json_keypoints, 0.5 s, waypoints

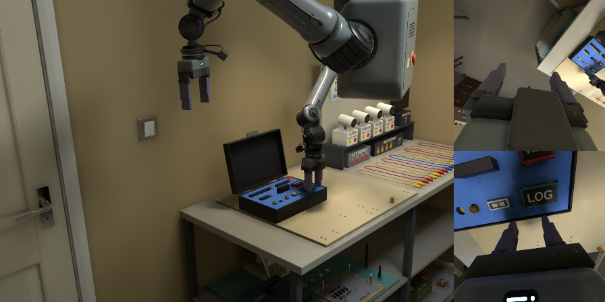R 265 -275 104, 0 0 -100, -38 -93 0, 50. L 449 291 545, 0 0 -100, 0 -100 0, 94. Base. Camera -228 1445 803, 43 -85 -29, -90 -44 -4
{"right": {"points": [265.0, -273.9, 224.0, 278.4, -242.2, 103.8, 252.1, -306.9, 104.1]}, "left": {"points": [448.6, 290.8, 665.1, 448.5, 233.7, 545.2, 448.6, 347.7, 545.1]}, "base": [0.0, 0.0, 0.000]}

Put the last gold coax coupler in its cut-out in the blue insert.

{"right": {"points": [95.4, -360.5, 220.2, 104.7, -338.5, 100.1, 86.4, -383.7, 100.3]}, "left": {"points": [448.4, 290.7, 665.0, 448.3, 233.7, 545.1, 448.4, 347.7, 545.0]}, "base": [-0.1, -0.2, 0.000]}
